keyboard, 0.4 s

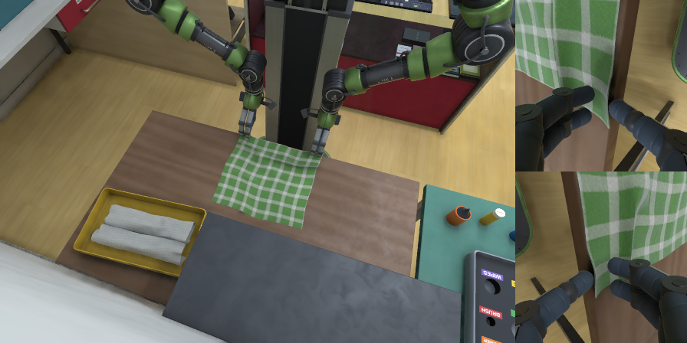R -59 883 645, -21 78 -59, -26 -63 -73, 14, tips 0 -16 145, 12 15 146, -12 15 146. L 180 882 562, -21 78 -59, 26 63 74, 14, tips 0 16 145, 12 -15 147, -12 -16 147. Base. Camera 902, -2 88 48, 100 2 0

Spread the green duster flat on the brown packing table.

R> r1 w1 x8 thumb 0 3 0 index 0 -2 0 middle 0 -4 0 L> x8 thumb 0 -2 0 index 0 2 0 middle 0 2 0
